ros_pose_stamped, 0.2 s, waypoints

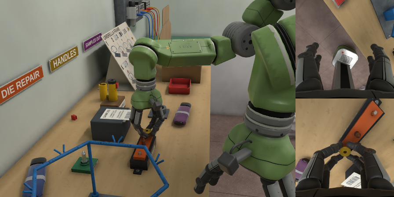R 490 -184 59, 0 -1 -100, 98 21 0, 7, tips 18 -11 146, 18 12 147, -18 11 147, -18 -12 147. L 437 297 178, 9 -3 -100, 44 -89 7, 126, tips 18 74 147, 18 -74 147, -18 -74 147, -18 74 147. Base. Camera 647 602 522, -18 -90 -40, -98 21 -3
right_pose: {position: {x: 0.4901, y: -0.1839, z: 0.0588}, orientation: {x: 0.627, y: 0.779, z: -0.004, w: 0.002}}
right_gripper: {position: 0.0070}
right_thumb: {thumb_x: 0.0184, thumb_y: -0.0110, thumb_z: 0.1463}
right_index: {index_x: 0.0184, index_y: 0.0120, index_z: 0.1468}
right_middle: {middle_x: -0.0184, middle_y: 0.0112, middle_z: 0.1467}
right_ring: {ring_x: -0.0184, ring_y: -0.0116, ring_z: 0.1470}
left_pose: {position: {x: 0.4370, y: 0.2967, z: 0.1785}, orientation: {x: 0.972, y: 0.230, z: 0.042, w: 0.026}}
left_gripper: {position: 0.1261}
left_thumb: {thumb_x: 0.0184, thumb_y: 0.0740, thumb_z: 0.1466}
left_index: {index_x: 0.0184, index_y: -0.0741, index_z: 0.1465}
left_middle: {middle_x: -0.0184, middle_y: -0.0741, middle_z: 0.1465}
left_ring: {ring_x: -0.0184, ring_y: 0.0741, ring_z: 0.1465}
base: {forward: 0.0000, left: 0.0000, turn_left: 0.000}

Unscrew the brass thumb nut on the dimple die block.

right_pose: {position: {x: 0.4902, y: -0.1834, z: 0.0592}, orientation: {x: 0.434, y: 0.901, z: -0.001, w: 0.001}}
right_gripper: {position: 0.0062}
right_thumb: {thumb_x: 0.0183, thumb_y: -0.0113, thumb_z: 0.1462}
right_index: {index_x: 0.0184, index_y: 0.0110, index_z: 0.1466}
right_middle: {middle_x: -0.0184, middle_y: 0.0112, middle_z: 0.1466}
right_ring: {ring_x: -0.0184, ring_y: -0.0099, ring_z: 0.1469}
left_pose: {position: {x: 0.4370, y: 0.2967, z: 0.1784}, orientation: {x: 0.972, y: 0.230, z: 0.042, w: 0.026}}
base: {forward: 0.0000, left: -0.0001, turn_left: 0.000}
